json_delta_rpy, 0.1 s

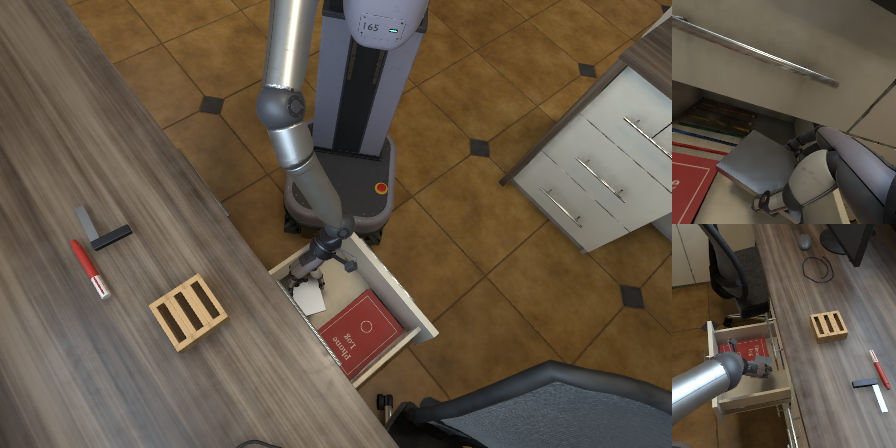R 554 -71 122, 42 18 -89, 39 -92 0, 44, tips 11 1 105, 12 77 106, 5 38 52, -9 36 47. Camera 797 -73 1086, -41 5 -91, -11 99 11

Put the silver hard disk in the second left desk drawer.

{"arm": {"position": {"x": -0.8, "y": 0.0, "z": -2.1}, "grip": 0.35}}
